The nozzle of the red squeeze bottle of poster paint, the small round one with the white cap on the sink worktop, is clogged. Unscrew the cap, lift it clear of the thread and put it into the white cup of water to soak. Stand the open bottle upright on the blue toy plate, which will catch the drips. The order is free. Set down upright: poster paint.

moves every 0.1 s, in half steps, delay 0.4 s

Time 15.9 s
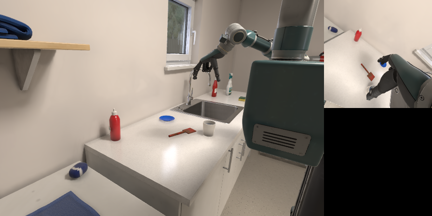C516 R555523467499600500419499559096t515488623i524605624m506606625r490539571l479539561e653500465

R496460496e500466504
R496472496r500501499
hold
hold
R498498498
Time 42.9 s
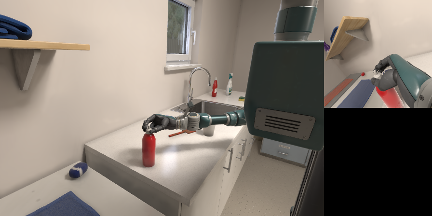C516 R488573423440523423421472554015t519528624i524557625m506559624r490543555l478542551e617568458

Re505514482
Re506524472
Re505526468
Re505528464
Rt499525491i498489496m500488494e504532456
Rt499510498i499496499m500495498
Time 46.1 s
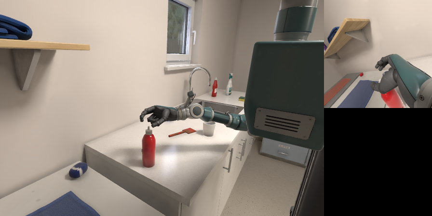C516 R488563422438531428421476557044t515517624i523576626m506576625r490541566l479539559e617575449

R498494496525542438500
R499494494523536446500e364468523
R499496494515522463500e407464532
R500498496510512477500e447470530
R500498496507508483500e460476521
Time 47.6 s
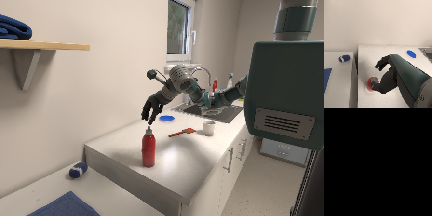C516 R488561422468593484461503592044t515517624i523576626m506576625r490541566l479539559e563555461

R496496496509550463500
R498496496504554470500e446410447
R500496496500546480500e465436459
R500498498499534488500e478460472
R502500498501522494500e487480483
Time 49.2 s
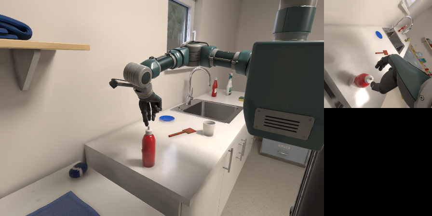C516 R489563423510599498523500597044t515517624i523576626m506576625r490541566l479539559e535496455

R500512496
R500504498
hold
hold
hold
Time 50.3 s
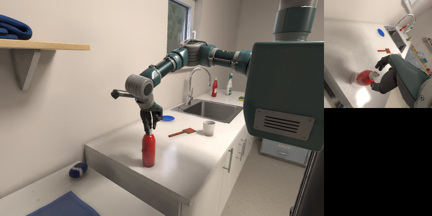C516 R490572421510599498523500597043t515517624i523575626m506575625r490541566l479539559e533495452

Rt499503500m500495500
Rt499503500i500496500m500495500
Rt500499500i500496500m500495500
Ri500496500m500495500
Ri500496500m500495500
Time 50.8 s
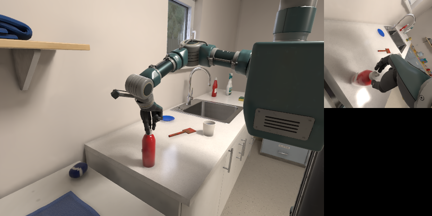C516 R490572421510599498523500597030t516523624i523568625m506567625r490541566l479539559e533495452

Rm500495500
Ri500501500m500495500
Ri500501500m500495500
Rm500495500
Rt500505500i500497500m500498499
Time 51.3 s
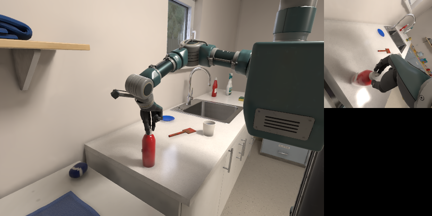C516 R490572421510599498523500597024t515522624i524562625m506560625r490541566l479539559e533495452

Rt501513498i499494498m499496497r500500498l500500498
Rt501515497i499493498m499496497r500500497l501500497
R500502496t501514497i499493498m499494497
R500504496t501516496i499492497m500492496r500500497l501501497
R500508498500498500500t501518495i499490496m500491495r500500497
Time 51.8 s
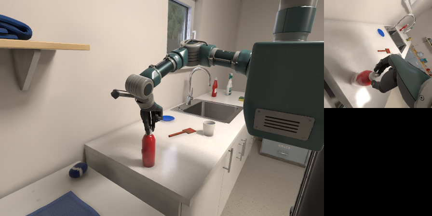C516 R490571422510599498523500597021t515522624i524562626m507555626r490541566l479539559e533495452

R500512498t502521494i498489496m500490495l500500498
R498514498498486500500t502524493i498488496m499489494r500500497l500500498
R496516496498464500500t502527491i498487496m499488494l500500498
R496516496498442500500r500501497l500501498
R498516496500430500500l500501498e517482515
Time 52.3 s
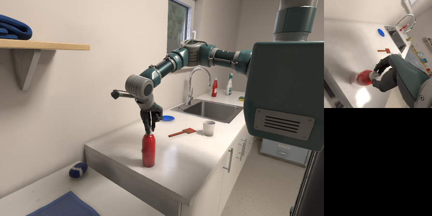C516 R490572421510600498522500598018t515525624i524561625m506555625r490541561l479540555e533495452

R499516494500424500500r500501498e522476520
R501516492500420500500
R501516492498420498500
R503516492498420498500m498488494r499501499l500501499
R505516492498420498500e545488538
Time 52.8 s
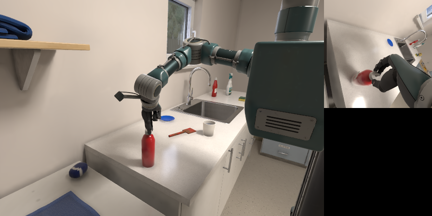C516 R489572422509600501487500599017t515525624i524560625m507555624r490541558l479540552e536492455

R505516490500420498500e549488540
R507516491500420498500e551492538
R507516491498420500500e555498539
R509514493498420500500e557498537
R509514493500420498500e550498530
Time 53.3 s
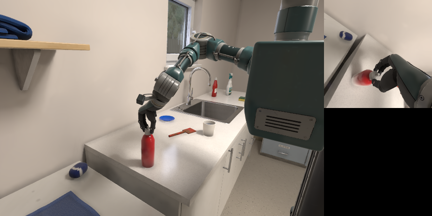C516 R488572422506600507426500567017t515526624i524561625m506555624r490542556l478542551e545487463

R506516495500420498500e542490522
R506516497498420498500e537494517
R508516497498432498500e523490508
R506516499500452500500
R506516499500466500500
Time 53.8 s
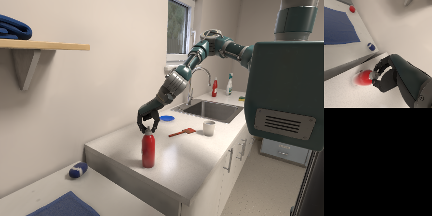C516 R488572421500600510400499503017t515526623i525561625m506555624r490542556l478542551e559483471

R506516499500472498500
R506516499500474498500
R508516497500474496500e466446451
R504516496500474500500e478484478
R502516498502476500500e526572552
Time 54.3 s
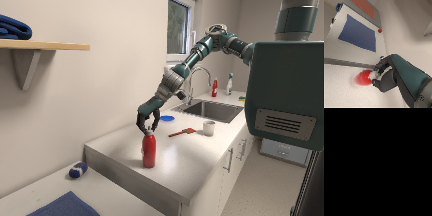C516 R488572420495600508412499453017t515526623i525561625m506555624r490542556l478542551e563477471

R504514504500476500500e547612580
R505516506500476498500e535598557
R504516500500474498500e519576534
R504514496500474498500e516570525
R504514496500472498500e514568521
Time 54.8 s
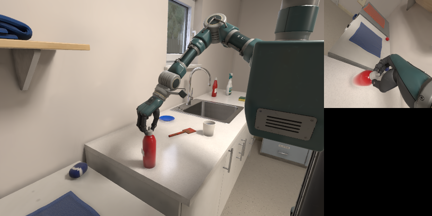C516 R488572419492599508424499434017t515526623i524560625m506554624r490542556l478542551e561473469

R504514496500456500500
R506514499500436500500
R506514499500424500500
R506514499500420498500e463556487
R504514498500420498500e454538480
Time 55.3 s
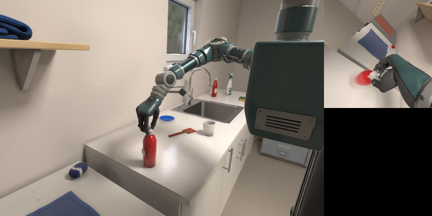C516 R488572420492599506441500419017t515526623i525560625m506554624r490542556l478542551e568492478

R504514500500420500500e446528473
R504514500500420500500e446526469
R504514500500420500500e443520465
R504514502500420498500e441514461
R502514502500420498500e441508457
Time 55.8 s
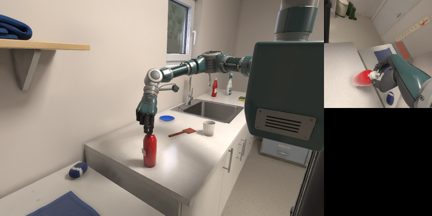C516 R489572419490599500500500400017t515526623i525561625m506554624r490542556l478542551e562506477

R502514502500420500500e442500455
R502514502500420500500e448492455
R502514500502420500500e452494456
R500514500502422500500e457500458
R500514500500434498500e467502465
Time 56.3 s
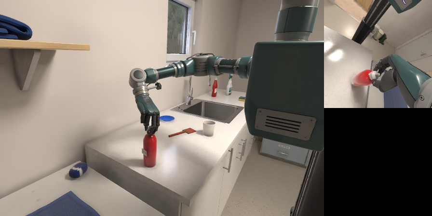C516 R490572419492599493565500424017t515526623i525561625m506554624r490542556l478542551e548509468

R500512500500452498500
R500512498500472500500
hold
hold
R500510496t502521494i497489496m500491495r500501500
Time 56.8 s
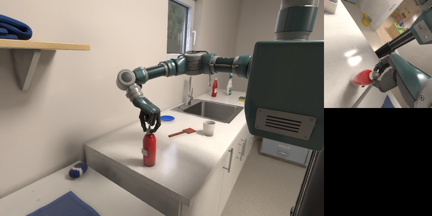C516 R490571420498599489598500480017t515526623i525561625m506554624r490542556l478542551e537506458

R500506496t501508499i499496499m500496499
R500504496t500499500i501500500m500501500r500499500
R500502496t500499500i501501500r500499500
R500502496t500499500i500502500m500502500
Rt500498500i499502500m500502500
R502500496502508500500t500495500i499506500m500506500r500500501l500500501
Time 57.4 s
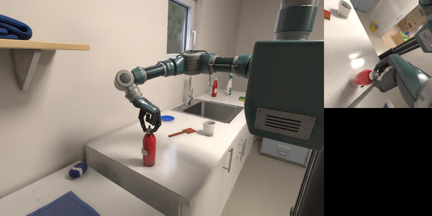C516 R490571420499599489600500492018t516526624i524561625m506555624r490543556l478542551e536506457

R502498496502520500500t500491500i500512499m500519500r500500503l501497503
R502496494500548500500i500513499m500519500r500499503l501498505
R501496494500574500500t500496501i500508500m500513501r500499507l500499503
R500496496500590500500t500501500m500504500r500499505l500500505
R500498496500596500500t500502500r500500504e552496549
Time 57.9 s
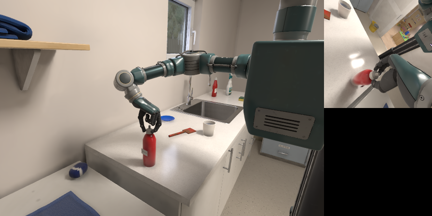C516 R490572420499599490600500490024t515522624i524565626m506558625r490542556l478542551e536506457

R501500494500598500500r500500502l501499504
R499498494500598500500r500500502l501500502
R499500494500598500500
R498500496500600500500r500500501
R498500496500600500500
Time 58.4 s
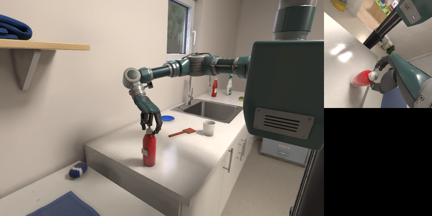C516 R490571420493600493574500432045t515517624i524577625m506576625r490541564l478539557e545507466

R498500496500596500500e550438520
R496500496500588502500
R496498498502580502500
R498498496500568500500e503416484
R500498496500550500500
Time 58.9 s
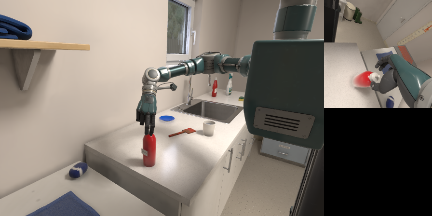C516 R489571420491600501493500400044t515517624i524577625m506576625r490541566l479539559e563506478

R498500496500536500500e479418464
R500502496500532500500
R500500498500530500500e472426451
R502500496500530498500e486466475
R502500496500532498500
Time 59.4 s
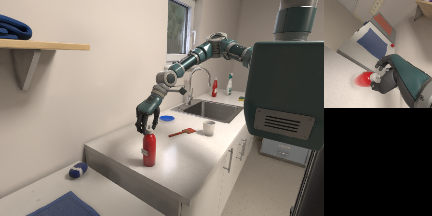C516 R488571420493600506434500425044t515517624i524577625m506576625r490541566l479539559e567484476

R502502498500546500500
R500500502502566500500
R496498502502580500500
R494496498502590500500e466540497
R496498496502596500500
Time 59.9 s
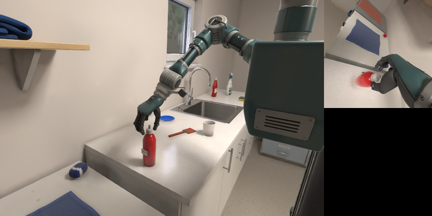C516 R488571420495600508416501445044t515517624i524577625m506576625r490541566l479539559e562471468

R498500498502598500500e435510464
R502502500502598500500
R504500502502598500500
R504500500502600498500e434516452
R504500500500600498500
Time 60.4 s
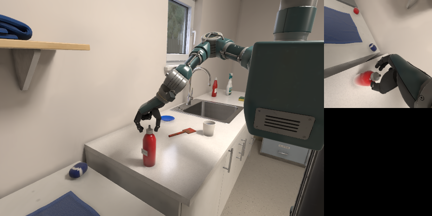C516 R488571421502600509401500514044t515517624i524577625m506576625r490541566l479539559e558486472

R502500496500598496500e444516449
R504500496502598496500e452512452
R504500496502598498500
R504500496502598498500e470526471
R504500498500590498500e476508472
